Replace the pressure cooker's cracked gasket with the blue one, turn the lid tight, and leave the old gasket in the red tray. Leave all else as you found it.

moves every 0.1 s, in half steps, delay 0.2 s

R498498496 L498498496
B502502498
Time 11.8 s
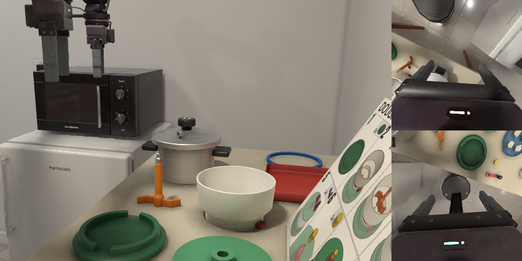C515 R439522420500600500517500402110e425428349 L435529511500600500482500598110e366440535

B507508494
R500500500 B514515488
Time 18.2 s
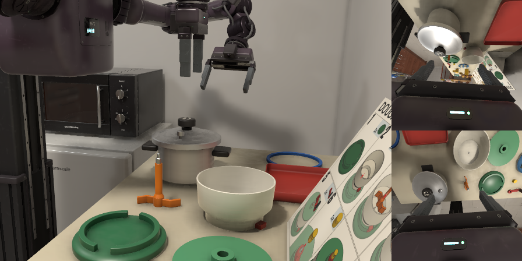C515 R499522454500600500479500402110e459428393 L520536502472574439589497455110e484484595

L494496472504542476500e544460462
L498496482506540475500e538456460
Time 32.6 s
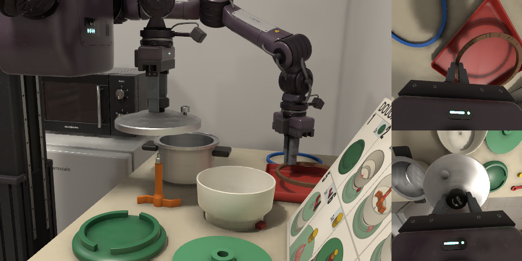C515 R481540446500600500481500402047e454424392 L565582487501600500542500409007e514481533

L496498502
L498498503
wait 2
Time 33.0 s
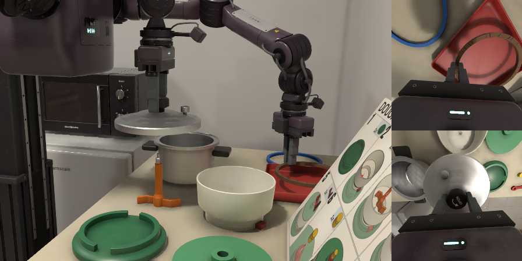C515 R481540446500600500481500402047e454424392 L565582487501600500542500409007e514481533

hold
L496516502
L496534502
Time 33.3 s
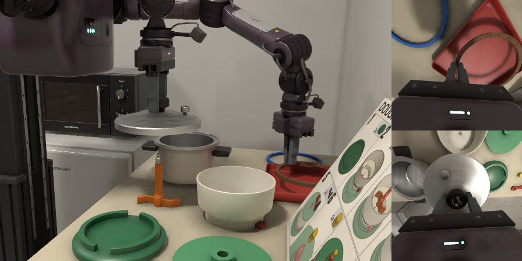C515 R481540446500600500481500402047e454424392 L565582487501600500542500409007e514481533

L496536502
L499528502500500500514
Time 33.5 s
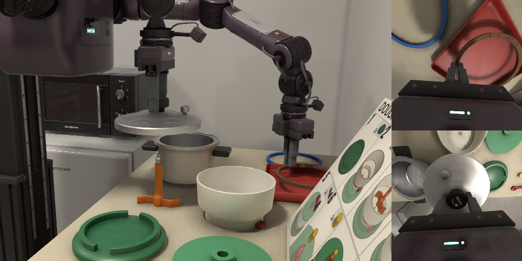C515 R481540446500600500481500402047e454424392 L565587487501600500542500409007e514483532

L496516502500500500510
hold
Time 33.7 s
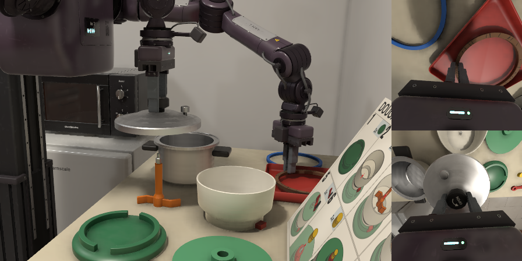C515 R481540446500600500481500402047e454424392 L565590487500600500542500409007e513486531

hold
L496494502
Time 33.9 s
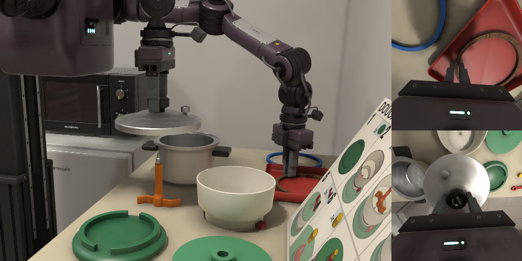C515 R481540446500600500481500402047e454424392 L565591487500600500542500409021e513486531

L497474501
L497450505500498500513
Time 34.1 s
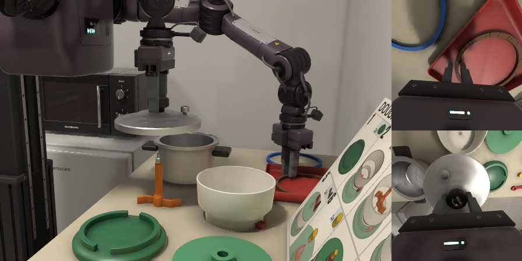C515 R481540446500600500481500402047e454424392 L564590487500600500542500409017e513486531

L496432524500492500500
L492432545500484500500
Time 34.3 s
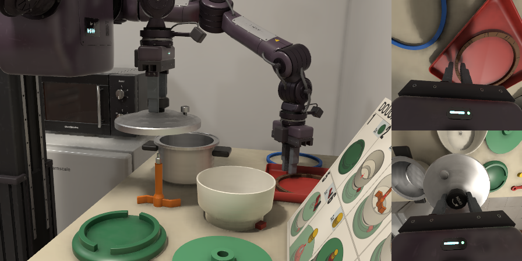C515 R481540446500600500481500402047e454424392 L565585488501600500543500410017e514483533

L491456573500474500500e497468567
L490484593500466500500
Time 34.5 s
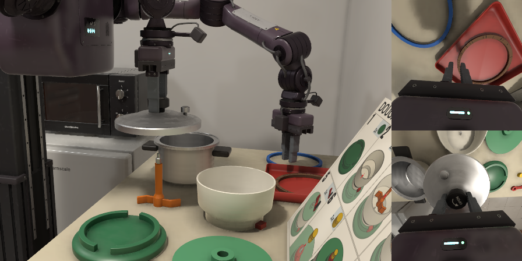C515 R481540446500600500481500402047e454424392 L564577492501600500548500412019e514478540

L489498602500462500500
L490500601500462500500
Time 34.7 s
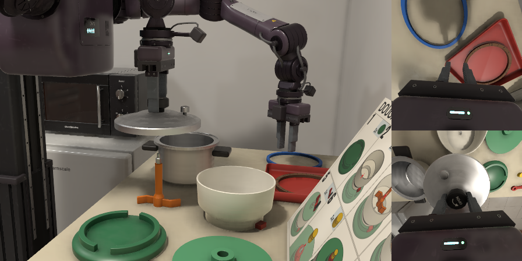C515 R481540446500600500481500402047e454424392 L563576505501600500562500422030e512476549

L491498599500462500500
L489498598500462500500
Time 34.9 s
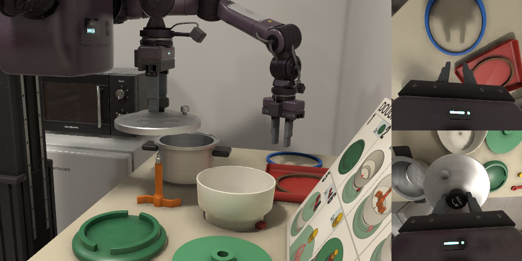C515 R481540446500600500481500402047e454424392 L563576514501600500571499429030e510476558

L490506586500468500500
L490514567502474501500
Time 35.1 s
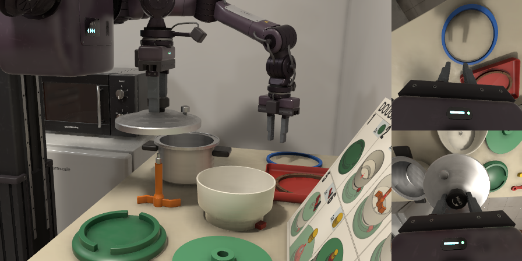C515 R481540446500600500481500402047e454424392 L561576527501600500582499443030e507476567

L494520539502484501500
L496524514
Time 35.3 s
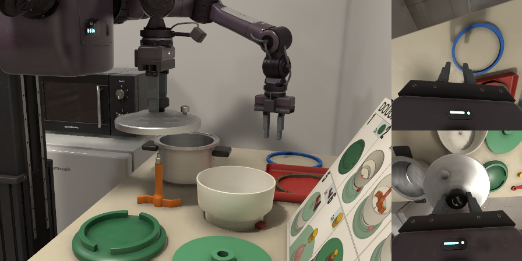C515 R481540446500600500481500402047e454424392 L561577533501600500586500449030e504477571

L497516501
hold
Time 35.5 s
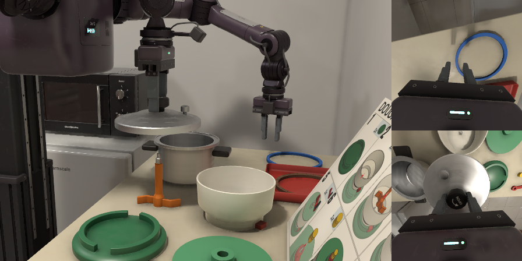C515 R481540446500600500481500402047e454424392 L561581535500600501587500451030e504479572

hold
hold
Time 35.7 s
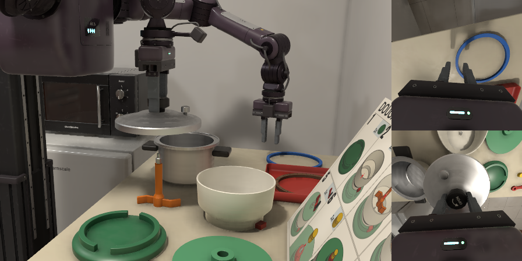C515 R482540446500600500481500402047e454424392 L561581535500600501587500451030e504479571

hold
hold
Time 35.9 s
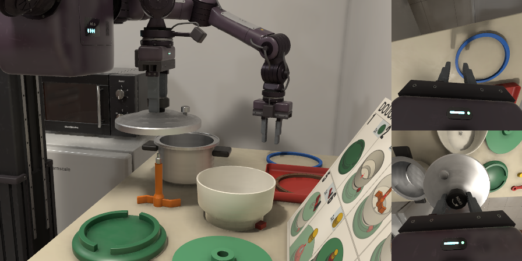C515 R481540446500600500481500402047e454424392 L561581535501600501587500451030e504479571

hold
hold
hold
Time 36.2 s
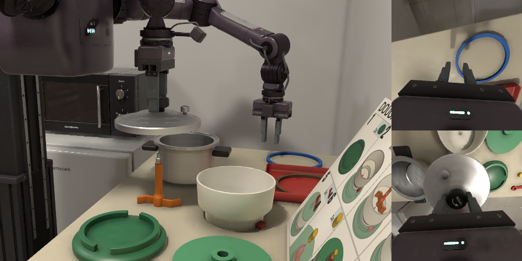C515 R481540446500600500481500402047e454424392 L561581535501600501587500451030e504479571

L497498498
hold
L497498498
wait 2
L497512498500500500492
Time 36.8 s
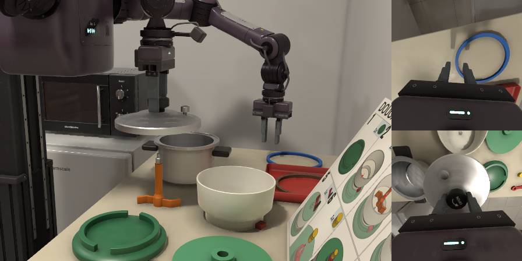C515 R481540446500600500481500402047e454424392 L561581535501600501587500451030e504479571

L497528498e509508482
L497538498e510516480
L498536496e509522482
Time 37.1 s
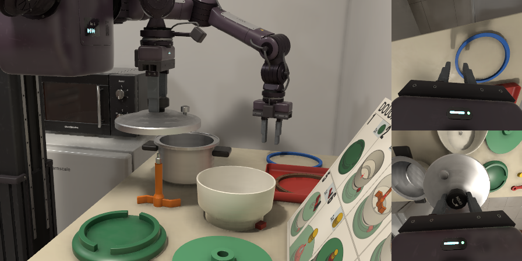C515 R481540446500600500481500402047e454424392 L561583534500600501587500451030e505480570

L497530498
L497522498498500499478
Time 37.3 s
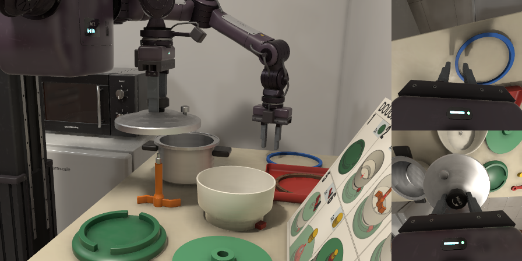C515 R481540446500600500481500402047e454424392 L561588534500600501587500451027e506482569

L496512500
hold
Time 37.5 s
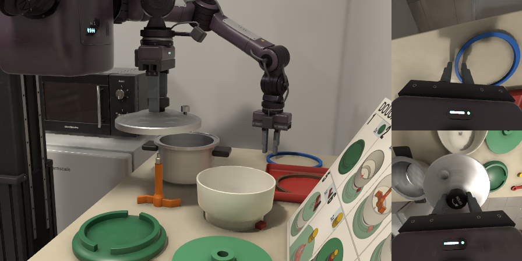C515 R481540446500600500481500402047e454424392 L561592534500600500587500451009e506484568

hold
L496496500
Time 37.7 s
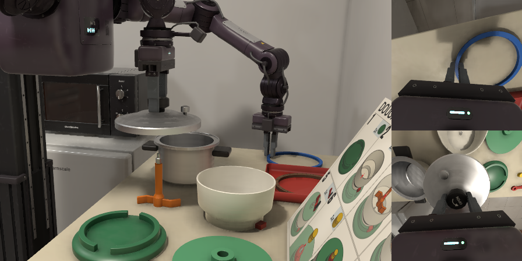C515 R481540446500600500481500402047e454424392 L561592534501600500587499451008e506484568

L496472500
L498440499
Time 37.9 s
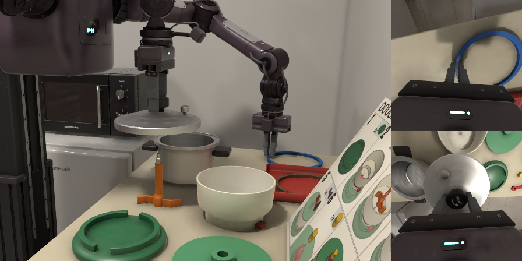C515 R481540446500600500481500402047e454424392 L561592534501600500587500451008e506484568

L498412499
L494396498
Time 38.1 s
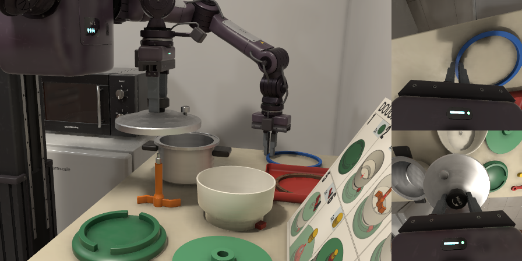C515 R482540446500600500481500402047e454424392 L561588534501600500587500451008e505481570

L491392496502502501500e492450509
L484400492502510501500e490452508
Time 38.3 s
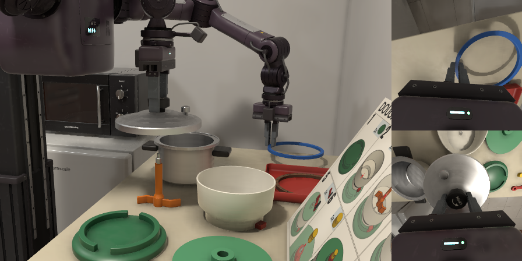C515 R481540446500600500481500402047e454424392 L561578534501600500587499451008e503476573

L449436479502530501500e485466516
L415474466500552500500
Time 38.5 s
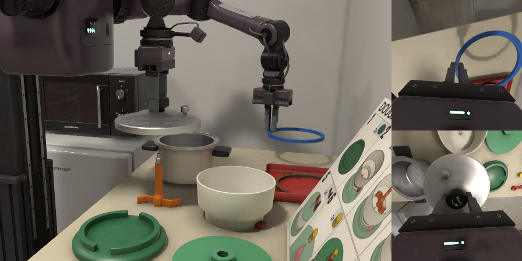C515 R481540446500600500481500402047e454424392 L560566534501600500586499449008e502471575

L399494461500562500500
L397500460500562500500
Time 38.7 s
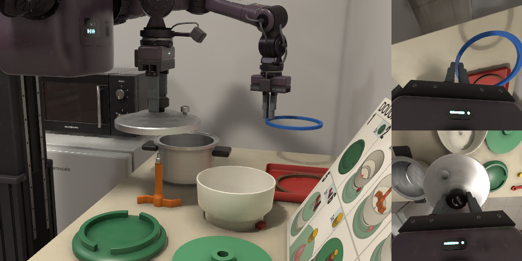C515 R481540446500600500481500402047e454424392 L553561531501600501578500437008e499468579

L398500458500562500500
L398502455499564502500
